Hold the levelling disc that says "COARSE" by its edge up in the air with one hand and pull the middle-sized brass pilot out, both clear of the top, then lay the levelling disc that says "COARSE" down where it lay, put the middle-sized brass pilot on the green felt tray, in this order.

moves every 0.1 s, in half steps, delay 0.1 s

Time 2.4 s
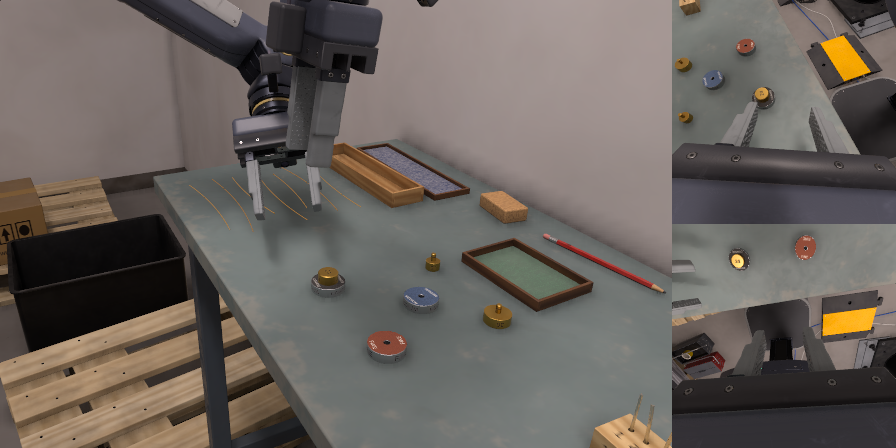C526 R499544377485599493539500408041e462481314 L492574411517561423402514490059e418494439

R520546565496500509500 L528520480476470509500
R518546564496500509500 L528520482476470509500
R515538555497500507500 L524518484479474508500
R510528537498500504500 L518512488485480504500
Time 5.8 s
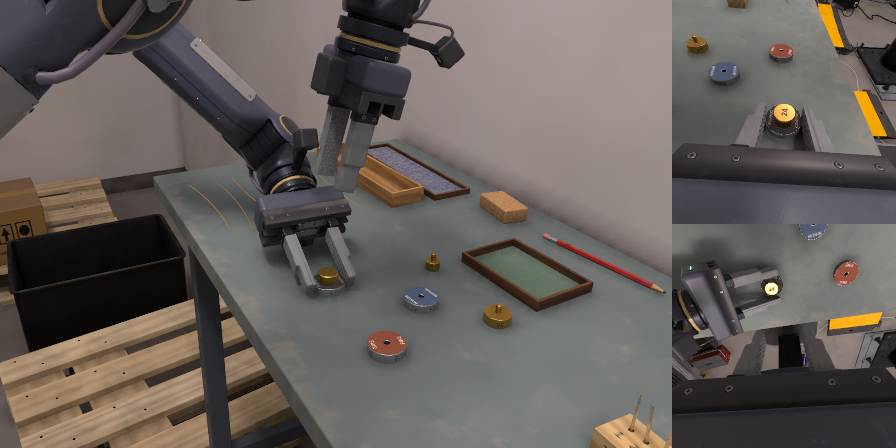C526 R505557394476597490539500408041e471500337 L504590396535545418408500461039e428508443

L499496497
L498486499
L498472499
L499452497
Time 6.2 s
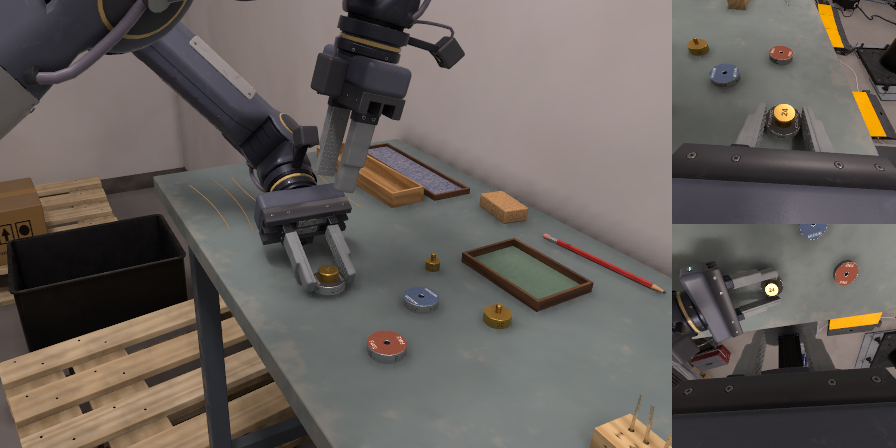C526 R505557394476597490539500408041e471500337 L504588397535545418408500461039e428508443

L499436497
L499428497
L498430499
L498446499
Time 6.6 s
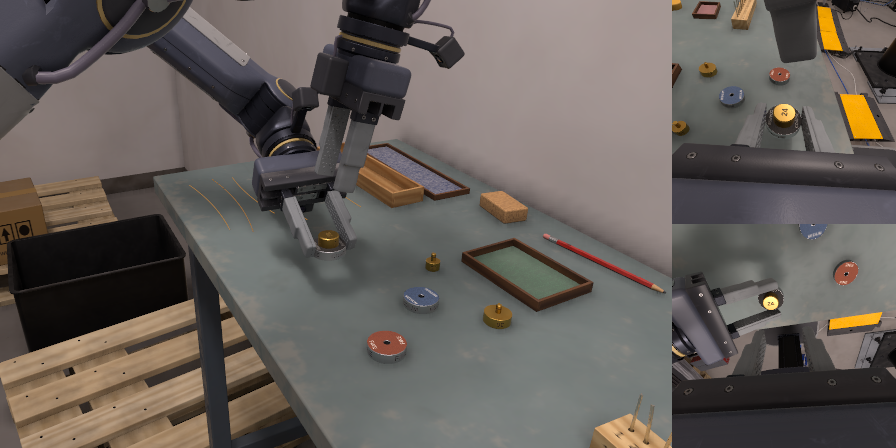C526 R505557394476597490539500408041e471500337 L504576396535545418408500461039e424501441

L498464499
L498482499
hold
hold
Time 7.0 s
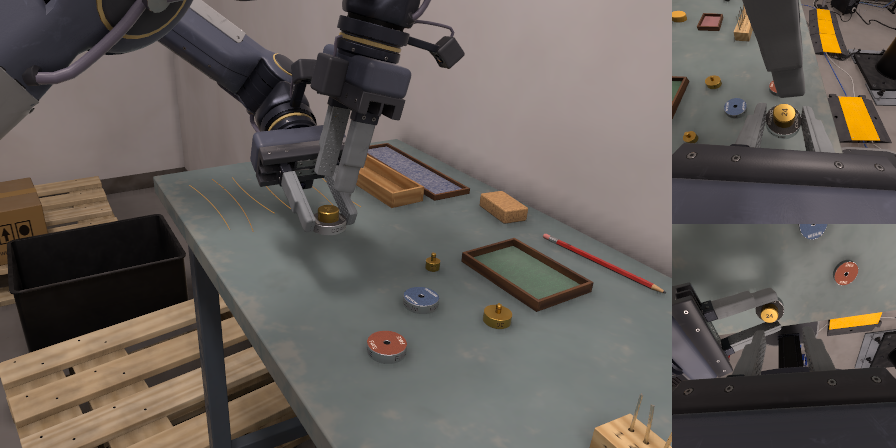C526 R505557394476597490539500408041e471500338 L504570396535545418408500461039e421496439

hold
R497506503
R494516508
R489528515502500501500
R488536517
R492538514
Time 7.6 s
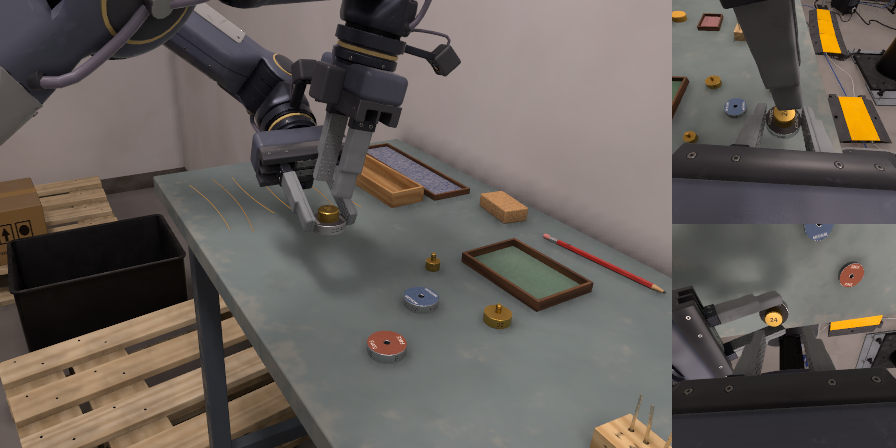C526 R504560396476597490539500408041e471501339 L504570396535545418408500461039e421496439

R495532507
R497522501
R498516499
R498508499
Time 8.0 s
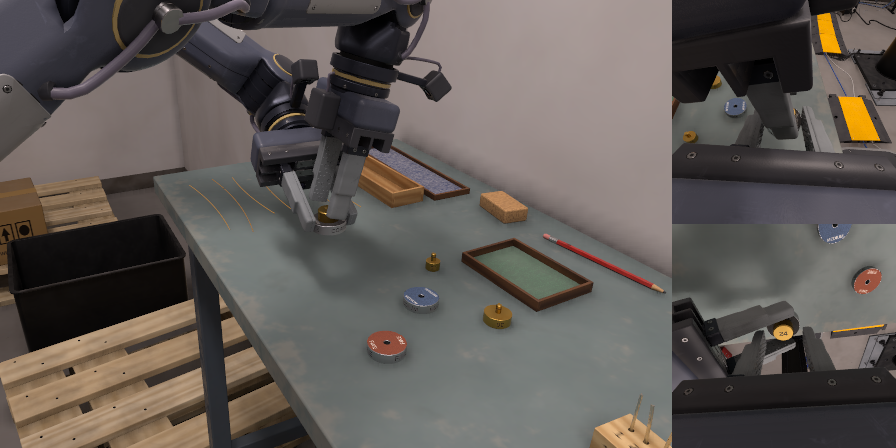C526 R503567398476597490539501408041e472503340 L504570396535545418408500461039e421496439

hold
hold
R499498497500500500460
R499498497500500500460
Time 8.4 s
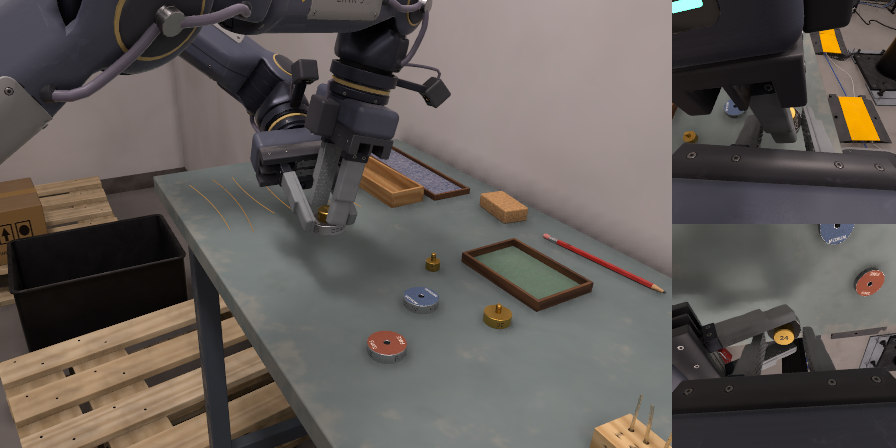C526 R503568398476597490539501408041e472503340 L504570396535545418408500461039e421496439

R499498497500500500460
R499498497500500500463
hold
hold
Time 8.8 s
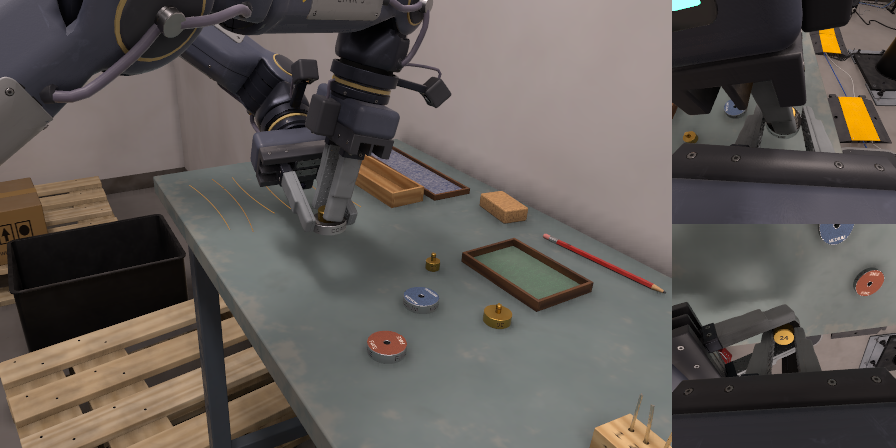C526 R503568398476597490539501408022e472503340 L504570396535545418408500461039e421496439

hold
R499496497
R499494497
R499488497
R498482499
R496474498
R497470497
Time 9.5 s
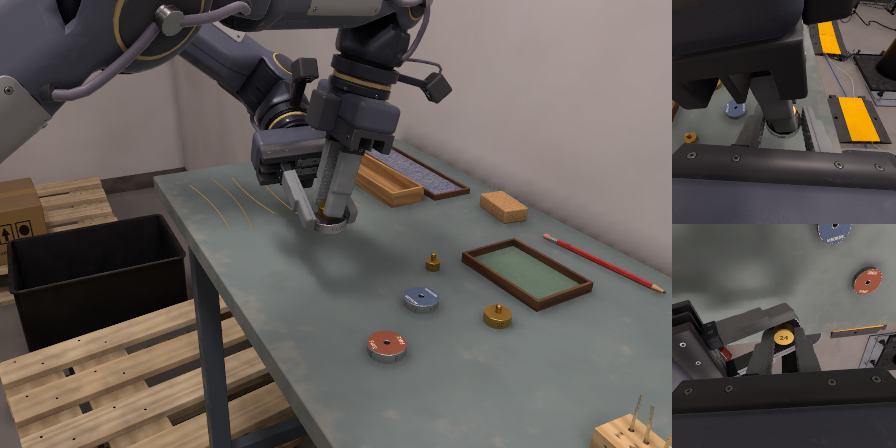C526 R503566398476597490539500408022e472503340 L504569396535545418408500461039e421496439

R502464490
R504462486
R505466485
R504476486
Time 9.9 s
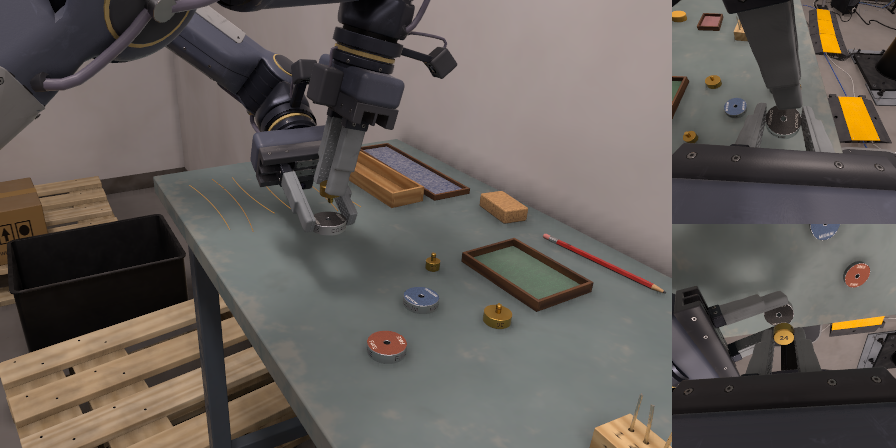C526 R503559397476597490539501408022e471501339 L504570397535545418408500461039e421496439

R502486490
hold
hold
hold
R513506501502500494500 L499508497
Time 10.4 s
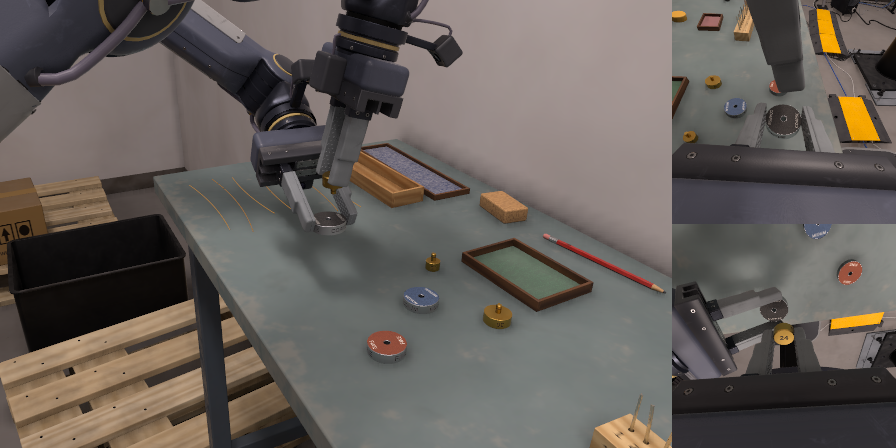C526 R504556395476597490539500408022e471500338 L504570396535545418408500461039e421496439

R531514505506500487500 L499520497
R557524509510502478500 L501538498
R580532513513502471500 L500550500
R593538517515500465500 L498558499
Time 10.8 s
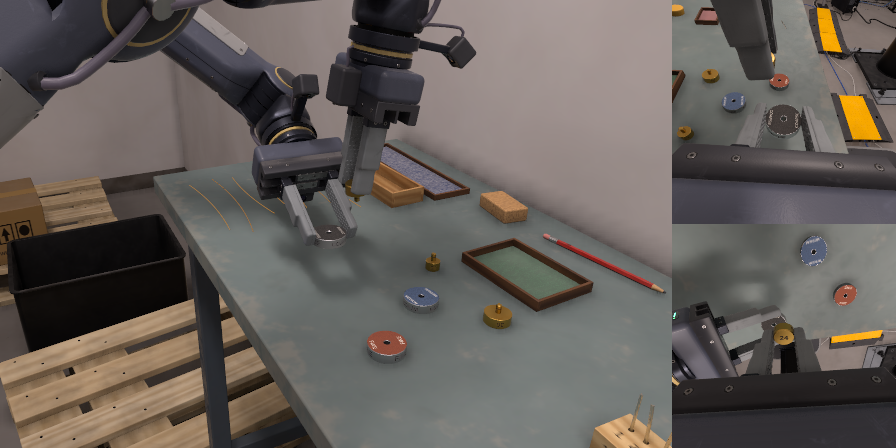C526 R512560397486599495539500408022e471501339 L505576396535545418408500461039e423499440

R599538517517500461500 L498558499
R603538519518500460500 L499548497
R601536518518500460500 L499534497
R601536518518500460500 L499524497
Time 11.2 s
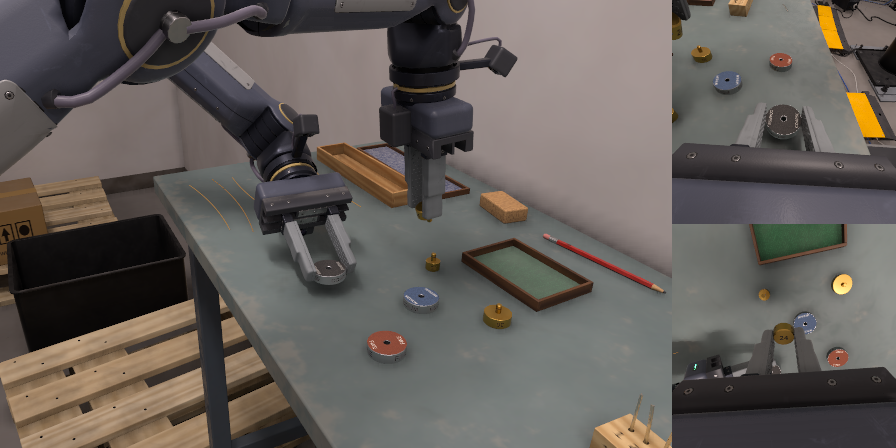C526 R533569401512599505539500408022e474504339 L505587396535545418408500461039e426506443

R601534518518500460500 L498516499
R599536519517500461500 L498510499
R593532517516500463500
R572524514513500471500
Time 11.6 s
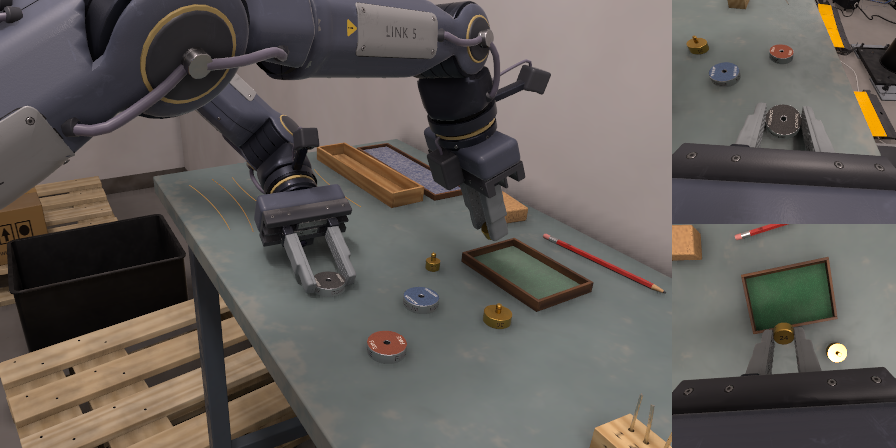C526 R553576405537591516539500408022e477510340 L504590396535545418408500461039e428508443

R551512509509500480500 L498500499500500500520
R524506504505500489500
R507500499502500494500
hold
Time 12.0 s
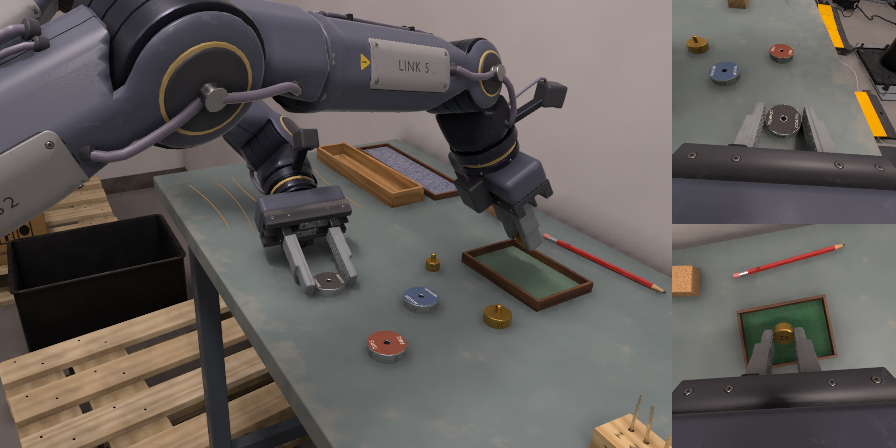C526 R563579406548585520539500408022e479515341 L504590397535545418408500461050e428509443

hold
L499498497
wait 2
R498506499 L496490505
R498516499 L492482514
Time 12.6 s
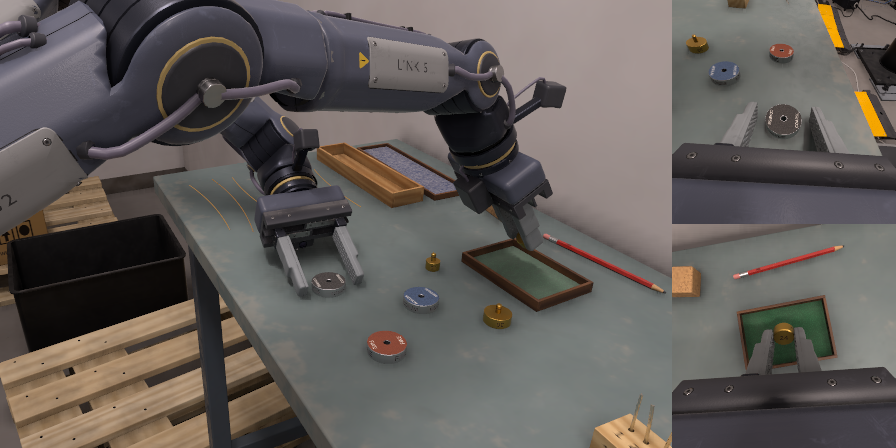C526 R563579406549585521539500408022e478514341 L505590396535545418408500461059e428509443

R498528499e513522501 L484466532
R498536499 L477450547
R498534499 L473436562
R499526497 L469434567
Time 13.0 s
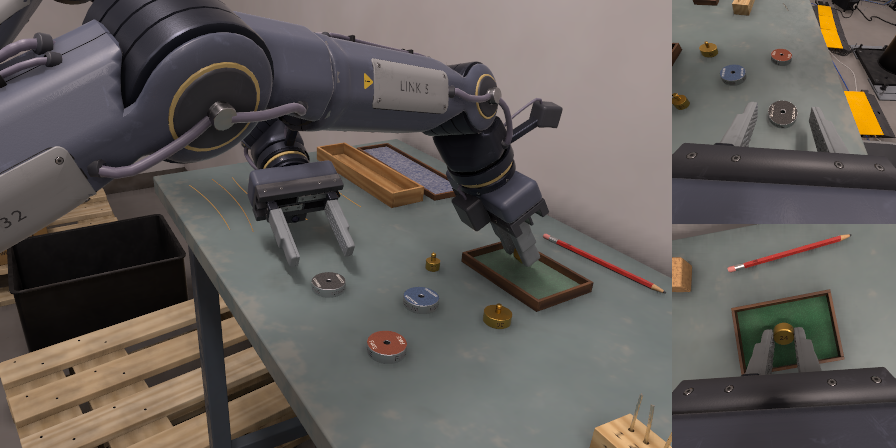C526 R563586407548585521539500408022e480517341 L501582404535545418408500461059e423504444

R499516497 L471440562
R499508497500500500519 L477456542
L488474523
hold
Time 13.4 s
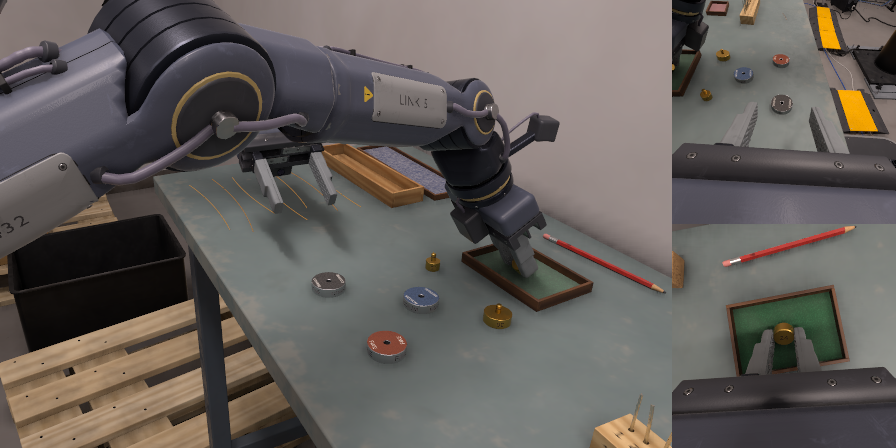C526 R563588407549585521539500408022e480518341 L496572415535545418408500461059e416498446

hold
L499498497
hold
hold
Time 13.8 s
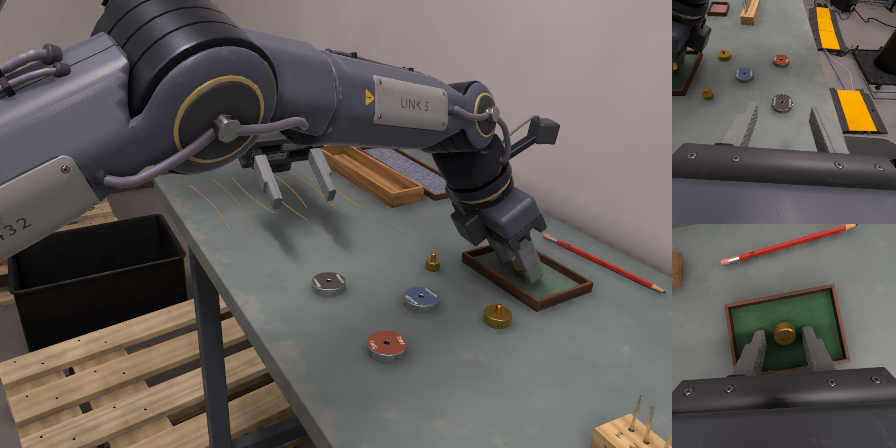C526 R563589407548585520539500408041e480519341 L496571416535545418408500461059e415498446

R494492498
R493484495
R490466493
R486450492
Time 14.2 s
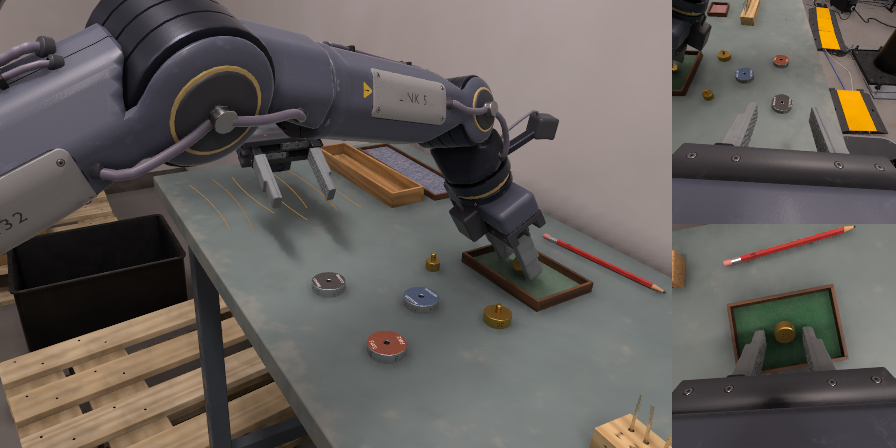C526 R562587406548585521539500408041e480518341 L496571416535545418408500461059e415498446

R483432493
R482420492
R482412492
R482416490
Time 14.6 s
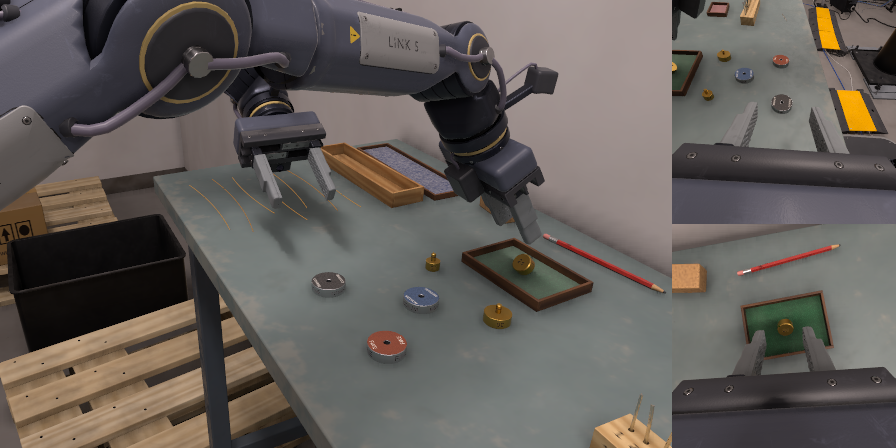C526 R559573405549585521539500408041e477509338 L496571416535545418408500461059e415498446

R486432492
R489454495
R495478496
R497492497
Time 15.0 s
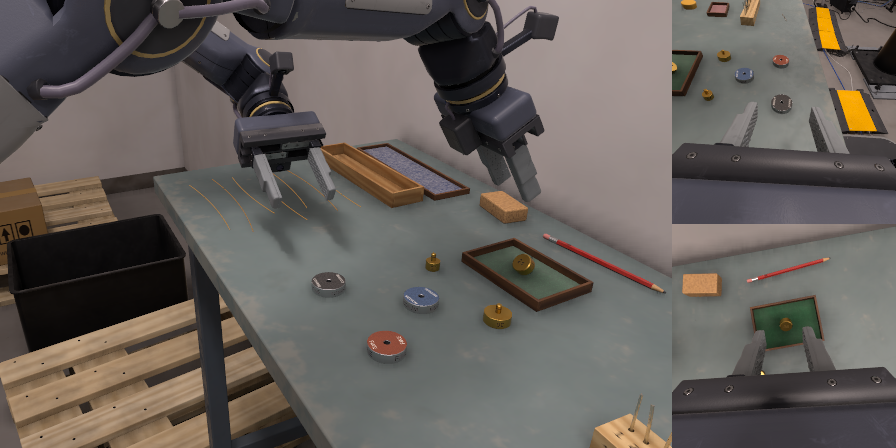C526 R557561404548585521539500408041e474503336 L496571416535545418408500461059e415498446

hold
hold
hold
hold
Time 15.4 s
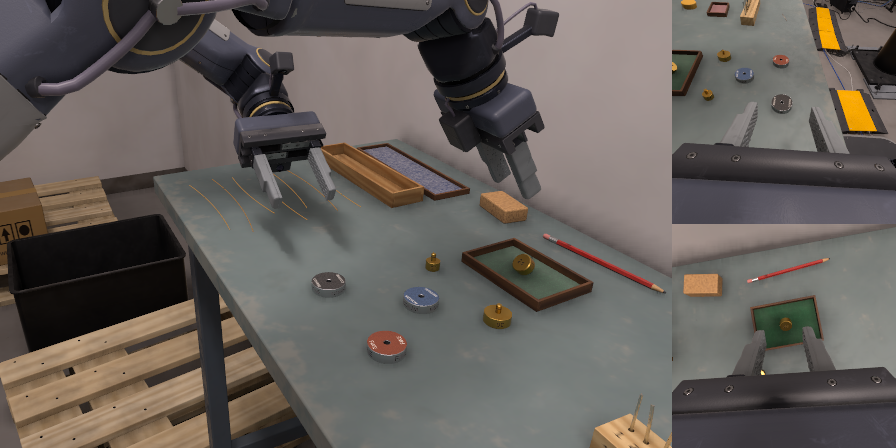C526 R557561404548585521539500408041e474502336 L496571416535545418408500461059e415498446

hold
hold
hold
hold
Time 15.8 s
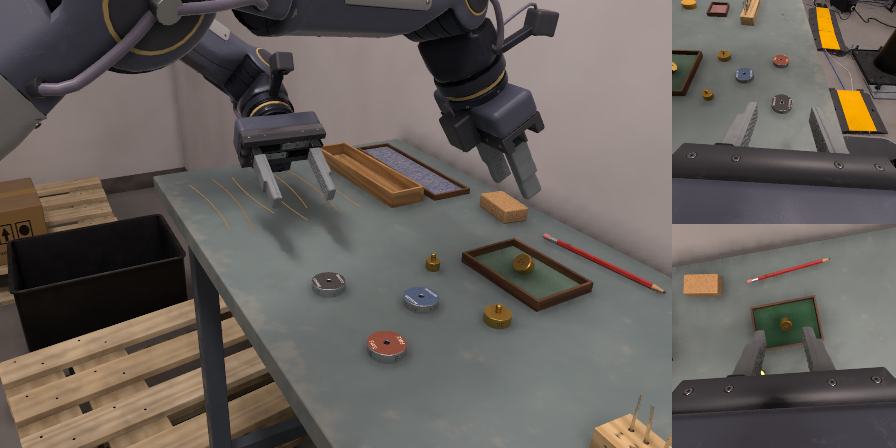C526 R557561404548585521539500408041e474502336 L496571416535545418408500461059e415498446

done
